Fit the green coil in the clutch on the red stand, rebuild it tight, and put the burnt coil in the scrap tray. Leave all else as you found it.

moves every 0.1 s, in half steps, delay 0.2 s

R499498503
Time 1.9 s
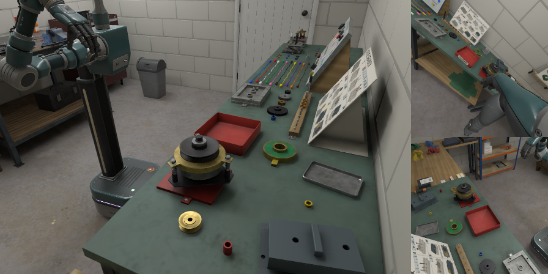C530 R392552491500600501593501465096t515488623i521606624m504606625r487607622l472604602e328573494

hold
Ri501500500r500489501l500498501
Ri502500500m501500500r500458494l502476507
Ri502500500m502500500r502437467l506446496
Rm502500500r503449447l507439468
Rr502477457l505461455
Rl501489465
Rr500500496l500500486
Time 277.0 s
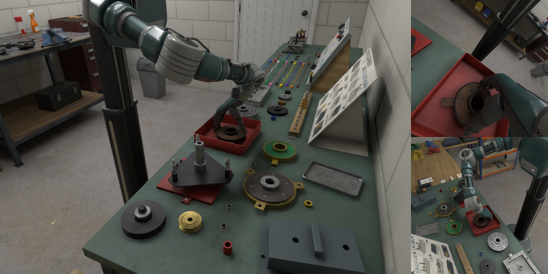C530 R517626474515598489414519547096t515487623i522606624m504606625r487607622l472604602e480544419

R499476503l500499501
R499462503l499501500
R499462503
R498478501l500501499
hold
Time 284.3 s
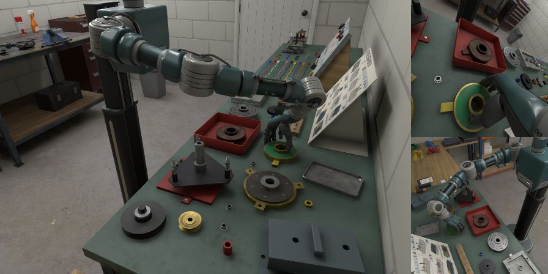C530 R556627446507599485446516583077t515510624i521602625m504601625r487595621l473578609e491557429

Rt500512500i500494502m500496501
Rm500497500
R499502503t500511499i500494501m500497500l500501500
R499506503
R497510504
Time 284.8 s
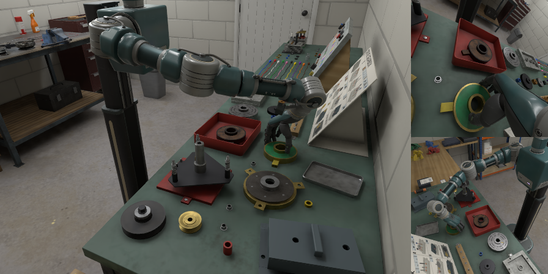C530 R556627446507599486446516583074t515511625i521600626m504600626r487595621l472595607e491557429

R497512504
R497512504
R499510503
hold
R498510501
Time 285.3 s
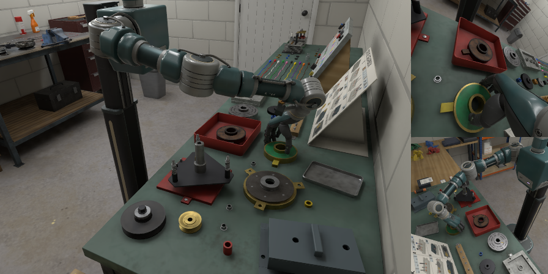C530 R556628446507599485446516583074t515510624i521599626m504599625r487595621l472595607e491558430

hold
Rt500515499i499493501m500496500
Rt501526496i499486502m500493500r501497501
Rt502536492i499481502m500490500r501496501
hold
Rt502537491i499479501m501488500r501495500l500498501
Rt502537491i499478501m501487500
hold
Rr500494500
hold
R498510501
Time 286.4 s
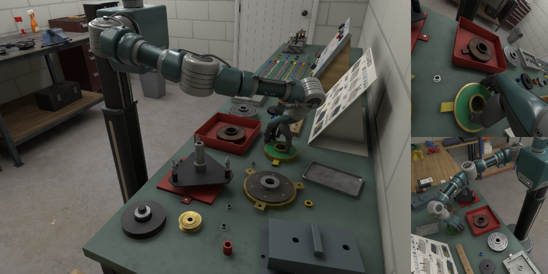C530 R556628446508599485446517583072t516512624i521599625m504599625r487594621l472593608e491558430

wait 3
R496508502
R496506502
R496502502
R498498501
R498494501
R496490502
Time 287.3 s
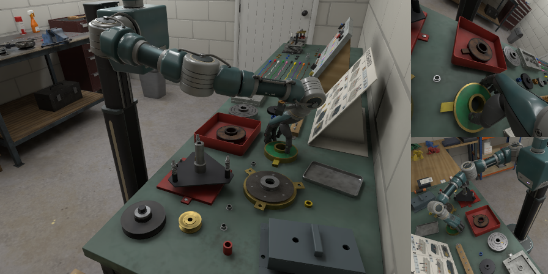C530 R557628447508599485446517583072t516512624i521598625m504598625r487594621l472593608e491558430

R496484502
R496472502
R497456504
R497446504e505472496
R498440505e505468496
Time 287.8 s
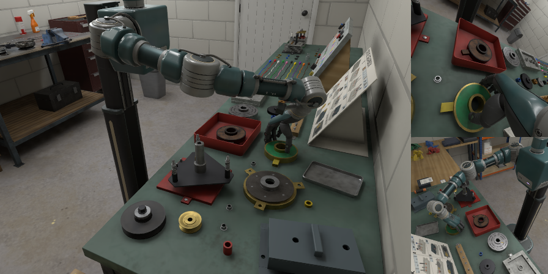C530 R556626446507599485446516583072t516512624i521599625m504598625r487594621l472593608e491557429

R497450504e505474497
Rt500537491i498479502r501494501e505490502
hold
hold
hold
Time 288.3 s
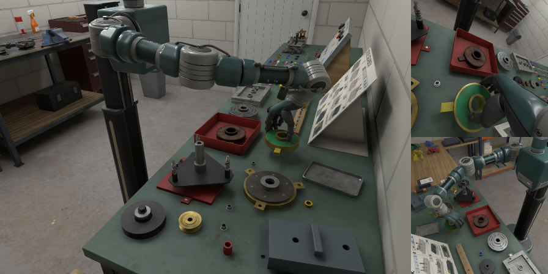C530 R556616446507599486446516583072t516512624i521599625m504598625r487594621l472593608e490551426

R497492504m502487500r501495500
hold
R494484501499502498500
R488470499499506498500
R475450490499518498500
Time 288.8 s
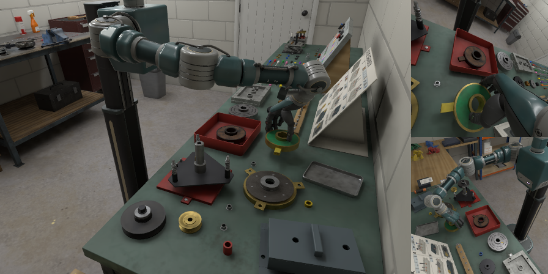C530 R556616446507599486446516583072t515512624i521599625m505599625r487595622l472593608e490551426

R458434483498532501500
R441426471498544501500e429464419
R430428467500552500500e413466413
R423436462499558498500e402464414
R420444464500560500500e396474424
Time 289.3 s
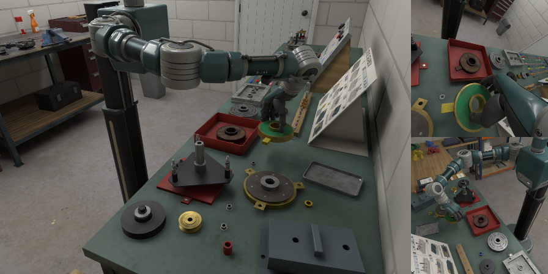C530 R547603441504599483468517593072t514512624i521599625m505599625r487595622l472593608e480546413

R419450462500562500500e392476435
R416460461500562500500t503537491e388484444
R412474456500560500500e381490452
R411482455500560500500e372492460
R409490455498560501500e372494471
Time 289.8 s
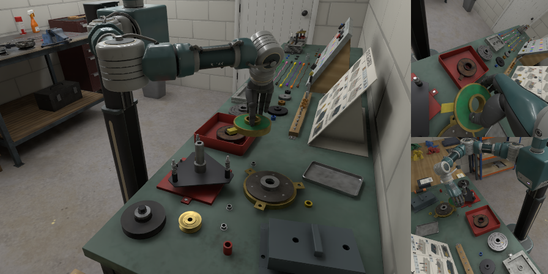C530 R527592431495598483519517597072t515512624i521599625m505599625r487595622l472593608e453540395

R409494455499560503500e370498481
R408492454498560501500e371500492
R408494454498560501500
R417494458498554501500
R436494469501544502500
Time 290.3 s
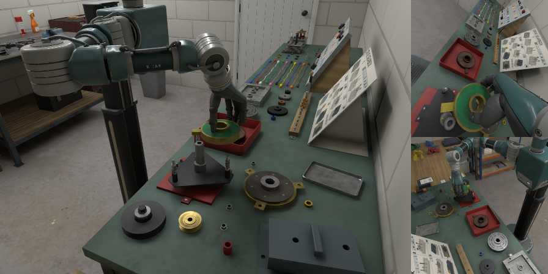C530 R504591418488598487564518574072t515512624i521599625m505599625r487595622l472593608e420539388

R460494482501528502500
R484494495
R496494502498502501500
hold
hold
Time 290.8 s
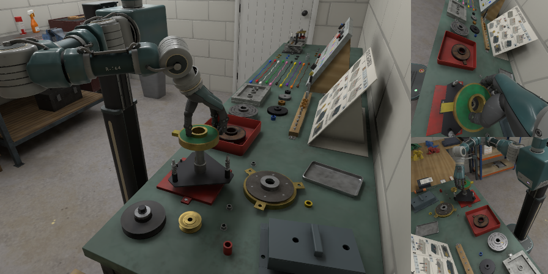C530 R492591412484598492582518554072t516512624i521599625m505599625r487595622l472593608e401540390

hold
hold
R499494503
R498492501
hold
hold
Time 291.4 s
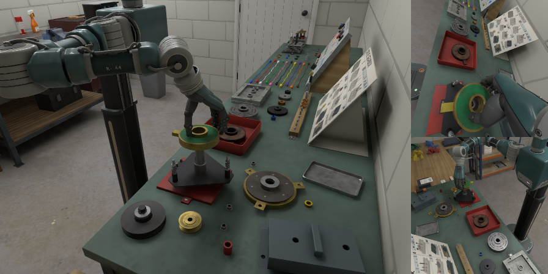C530 R492591412484598491582518554072t516512624i521599625m505599625r487595622l472593608e401540390

hold
R500504504
R500516504
R498532505
R499540503
R499546503500502500500
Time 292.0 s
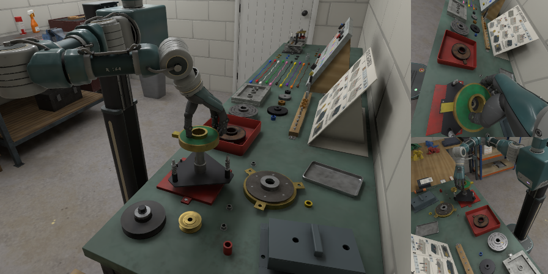C530 R492593412484598491582518554072t516512624i521599625m505599625r487595622l472593608e401540390

R499546503
R498538505
R500526504
R500508504500500500500
hold
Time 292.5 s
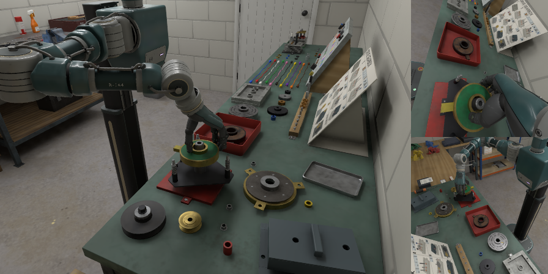C530 R492605412484598492582518554072t516512624i521599625m505599625r487595622l472593608e401542390

R499494503
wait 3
R500492504
R502492504
hold
hold
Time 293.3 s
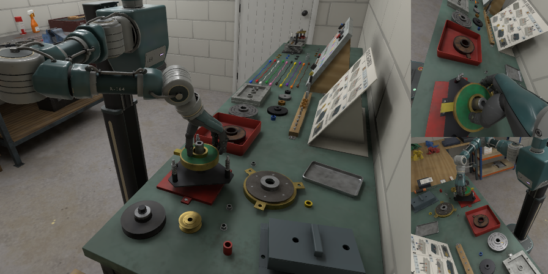C530 R492607412484598492582518554072t516512624i521599625m505599625r487595622l472593608e401543390

hold
R498498505
R497504504
R497510504
R499512503
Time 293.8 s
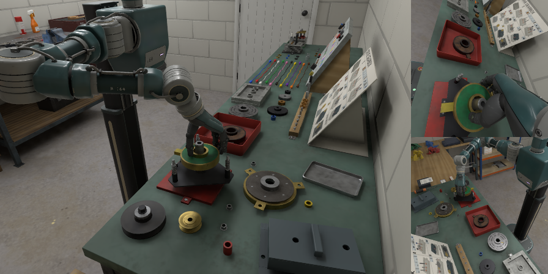C530 R492607412484598492582518554072t516512624i521599625m505599625r487595622l472593608e401543390

R500514504
R500516504
R499516503
R499514503
R499514503
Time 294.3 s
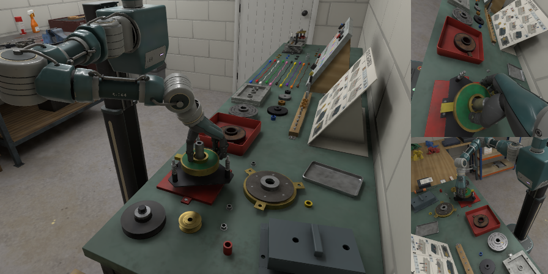C530 R492612412484598492582518554072t516512624i521599625m505599625r487595622l472593608e402543390

R500514504
R499508503
hold
hold
Ri497478502r501494501
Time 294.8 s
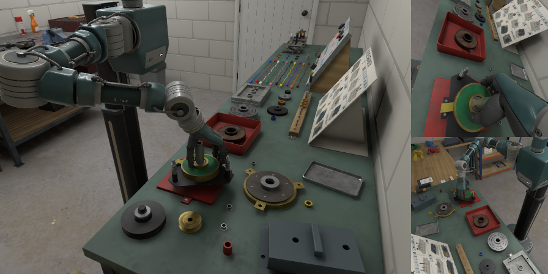C530 R492616412484598492582518554072t516512624i521599625m505599625r487595622l472593608e403544390

hold
R500500504t500519497i498489501m501493500r500497500
Rt499500500i501500500m501500500r500500499
R499498503t500499500i501501500m500501500r500501500l500501500
R499498503t500499500i500502500m500502500r500502500l500502499
Rt500499500i500502500m500502500r500503500l500503499
Rt500499500i500502500m500503500r500503500l500504498
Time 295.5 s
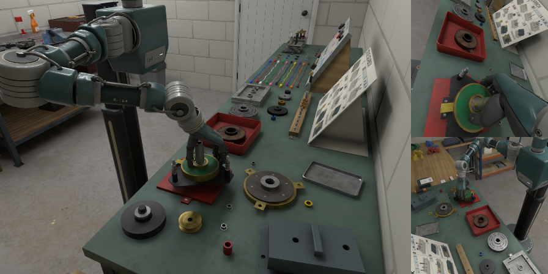C530 R492616412484598492582518554076t515510624i522600625m505600625r487595621l472593608e403544390

Rt500491499i500504499m500505500r500508500l499508497
Rt500479498r500509500l500508496
Rt500473495
Rt500478494l499506497
hold
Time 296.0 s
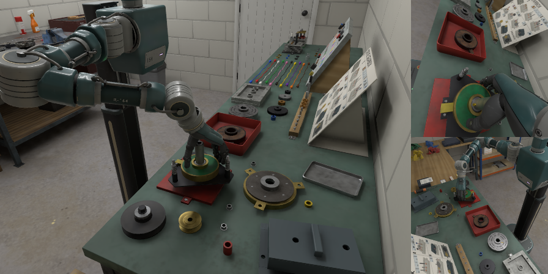C530 R492616412484598492582518554096t515494624i521605624m505606625r487605622l473600605e403544390

Rt501497499
Rt502503502
Rt502507503
Rt502508503
Rt501508503
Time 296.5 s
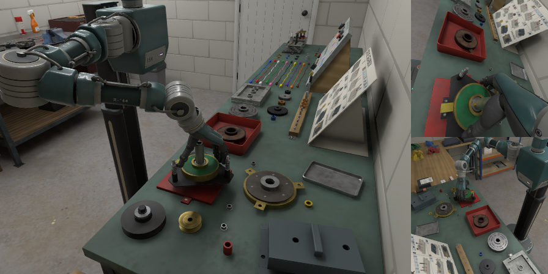C530 R492616412484598492582518554096t517480620i521606624m505606625r487607621l472604602e403544390

Rt501507502
Rt497503501
hold
Rt497498500
hold
Rt499499500m499500500
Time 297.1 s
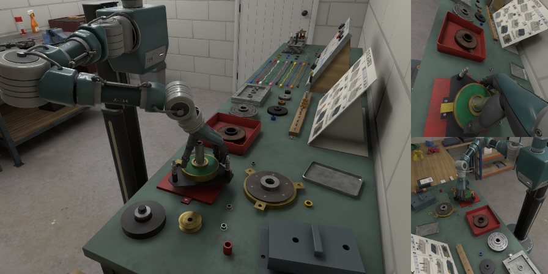C530 R492616412484598492582518554096t516489623i521606624m505606625r487607621l472604602e403544390

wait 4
R500498504
R499496503
R499492503
R499486503t500501500
R500476504
